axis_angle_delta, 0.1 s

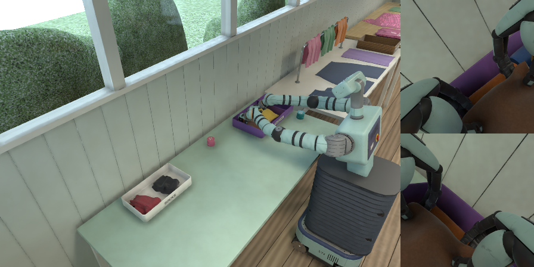R 769 -51 51, 9 25 -96, 99 10 12, 15, tips 14 27 103, 17 54 105, 3 54 105. L 770 41 50, 9 -25 -96, -99 10 -12, 15, tips 14 -27 104, 18 -54 105, 4 -55 105. Base. Camera -154 1564 1267, 53 -60 -59, -77 -64 -5

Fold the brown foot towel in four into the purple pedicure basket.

right position: 0.4 0.0 0.0; rotation: 0.49 -0.87 0.01 0.4; gripper: 2.9; thumb: -0.1 -1.1 0.1; index: 0.0 0.4 0.0; middle: 0.0 0.3 0.0
left position: 0.4 0.0 0.1; rotation: -0.36 -0.93 -0.01 0.6; gripper: 3.0; thumb: -0.1 1.2 0.1; index: 0.0 -0.4 0.0; middle: 0.0 -0.3 0.0
